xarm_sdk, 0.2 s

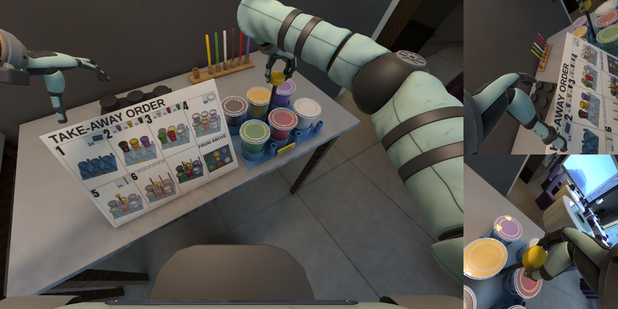R 622 -140 236, 0 0 -100, 32 -95 0, 40, tips 13 9 104, 21 62 105, 6 62 105. L 417 294 325, 0 -1 -100, -97 24 0, 81, tips 13 24 95, 18 -102 96, 3 -103 97. Base. Head 0 52. Camera 110 1 583, 55 0 -83, 0 -100 0
right.set_servo_cartesian([621.5, -139.9, 236.2, -179.8, 0.1, 18.7])
right.set_gripper_position(426)
right.move_thumb(13.4, 9.1, 104.3)
right.move_index(20.6, 62.0, 104.9)
right.move_middle(5.7, 62.2, 105.4)
left.set_servo_cartesian([416.8, 294.2, 325.3, -179.8, -0.3, -104.0])
left.set_gripper_position(850)
left.move_thumb(12.6, 24.1, 95.3)
left.move_index(18.0, -102.4, 96.2)
left.move_middle(3.0, -103.0, 96.6)
base.move(0.0, 0.0, 0.0)
head.move(0.0, 51.6)

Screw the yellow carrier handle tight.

right.set_servo_cartesian([620.5, -136.9, 236.5, -179.8, 0.2, 20.7])
right.set_gripper_position(283)
right.move_thumb(13.4, 8.2, 104.3)
right.move_index(21.6, 62.0, 104.9)
right.move_middle(6.7, 62.2, 105.4)
left.set_servo_cartesian([416.7, 294.3, 325.3, -179.9, -0.3, -104.0])
left.move_thumb(12.6, 24.3, 95.2)
left.move_index(17.7, -102.3, 96.4)
left.move_middle(3.4, -103.0, 97.0)
